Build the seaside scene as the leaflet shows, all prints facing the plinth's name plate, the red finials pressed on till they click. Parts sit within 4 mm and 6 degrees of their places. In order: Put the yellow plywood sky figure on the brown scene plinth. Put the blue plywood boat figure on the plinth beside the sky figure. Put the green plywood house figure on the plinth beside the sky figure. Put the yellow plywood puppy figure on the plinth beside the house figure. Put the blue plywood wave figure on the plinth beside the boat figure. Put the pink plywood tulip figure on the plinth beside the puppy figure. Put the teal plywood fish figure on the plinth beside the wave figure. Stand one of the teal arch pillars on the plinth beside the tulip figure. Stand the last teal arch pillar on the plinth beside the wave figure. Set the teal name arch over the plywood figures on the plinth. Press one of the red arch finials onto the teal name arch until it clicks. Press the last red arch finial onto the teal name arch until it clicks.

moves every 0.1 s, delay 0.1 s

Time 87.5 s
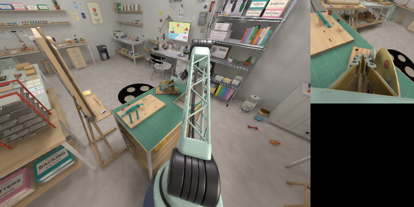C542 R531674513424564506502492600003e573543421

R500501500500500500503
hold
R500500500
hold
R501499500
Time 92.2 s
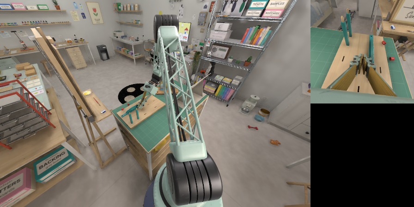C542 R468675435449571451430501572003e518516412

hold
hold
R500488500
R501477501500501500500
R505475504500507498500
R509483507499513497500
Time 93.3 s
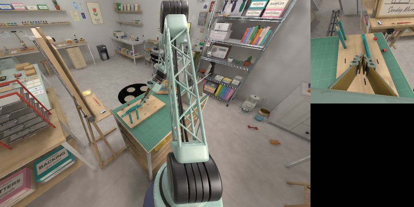C542 R473666439442573464453506588003e526505405

hold
R505500505500508498500
R511500509499516496500
R515499510499520495500
R514499510499520495500
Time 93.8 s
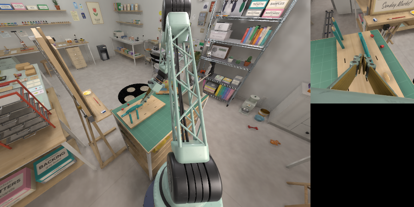C542 R476666442440576473469509595003e529501403

R513500510499519494500
R514499510499519494500
R514500511498520494500
R514499511498520494500
R514499511498520494500
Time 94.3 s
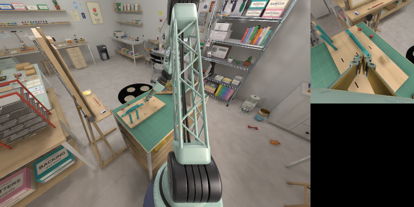C542 R483666447441580492504514599003e533494397

R514500510499519494500
R515500511499520494500
R515499512498520494500
R515499511498520494500
R514500511499519494500
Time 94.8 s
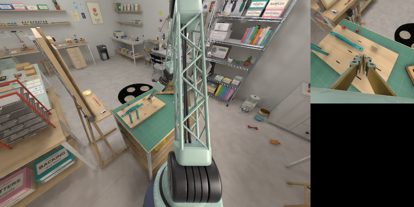C542 R491666453448585508540516590003e534488392

R515500511499519494500
R515499511499520494500
R515500512499520495500
R515499511499520495500
R515499512499520495500
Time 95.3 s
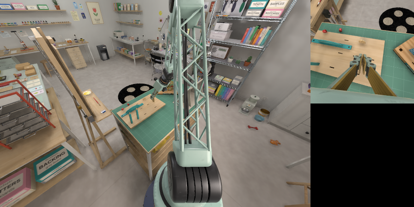C542 R499666459460589522569514571003e533484388

R515499512499520495500
R515500512499520495500
R516500513500520494500
R520499515502517491500
R523499518503514488500
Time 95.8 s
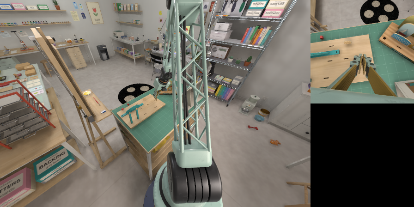C542 R508665465477592532590507543003e529482386

R524499519504510485500
R523499519505506483500
R524498520505504482500
R524498520505504483500
R523497521505509485500
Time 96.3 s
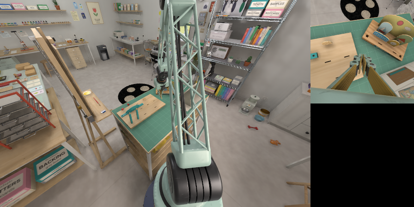C542 R521665475504592539593482532003e523483386

R522499518505515488500
R519499515505518492500
R517499515506519494500
R515499513506520496500
R513499513506520497500
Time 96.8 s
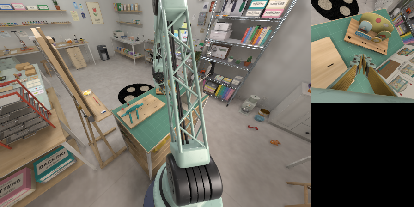C542 R530664481525587542595470505003e518487389

R514500512506520497500
R515499512506519497500
R514500512506519497500
R514500512506519497500
R513500512507520497500
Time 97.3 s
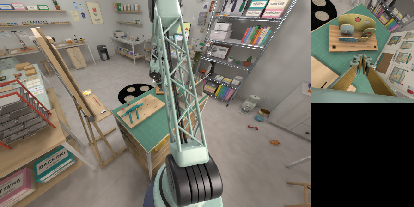C542 R538664487542583538590469469003e513493394

R514500511507520498500
R514500512508519498500
R514500512508518498500
R514500511508518498500
R514499511507519498500
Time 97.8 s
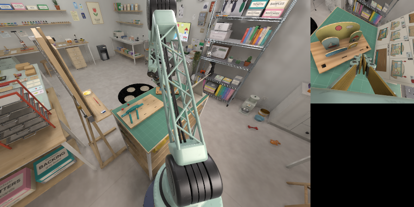C542 R545664493555578530572473437003e511501400

R514499510507519498500
R513500510507519498500
R514500510508519498500
R514500510508518498500
R514500510508518498500
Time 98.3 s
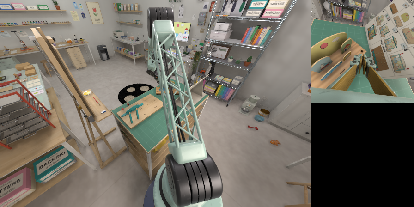C542 R553664498566573517542482411003e511512408

R513500510508518498500
R512500510508518499500
R513501510508518499500
R513501509508517499500
R512503508507515499500
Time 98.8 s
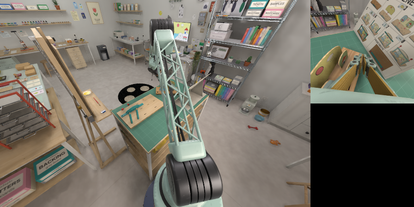C542 R559664503570572505514494401003e513520414

R509508506505511499500
R506512504503507499500
R503512503502503499500
R501508501501501499500
R500505500
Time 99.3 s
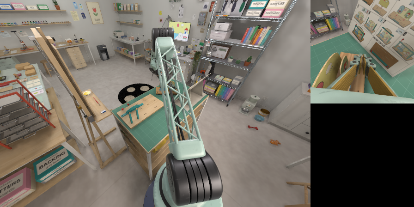C542 R563668505571571498498500400003e515531419

hold
hold
R500500500
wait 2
R500501500
R500503499
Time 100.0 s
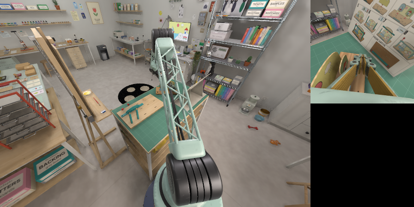C542 R563669505571571499498500400003e514531419

R500505499501501501500
R500505499
R500504500
R500503500
R500503500
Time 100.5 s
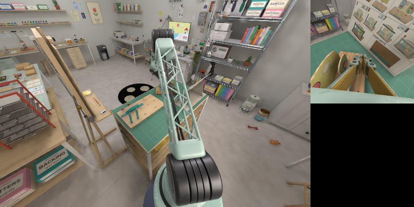C542 R563671505570571498497501400003e515532420

R500503500
R499502500
R500502500
R500503500
R500504500
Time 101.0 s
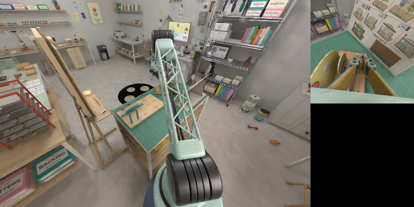C542 R563672505570571498497501400003e515532420

R500504500
R500503500
hold
hold
R500501500500500500510
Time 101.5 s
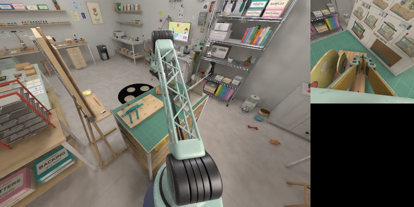C542 R563673505570571499497501400003e515533420

R500501500500500500503
hold
hold
R499499500
R499498500
R496493500
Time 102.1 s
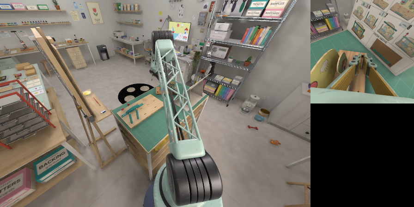C542 R562674505570571499497501400008e514533420

R491485500
R484474500500499500500
R478465498499498500500
R470468492499496500506
R459483484500492500500
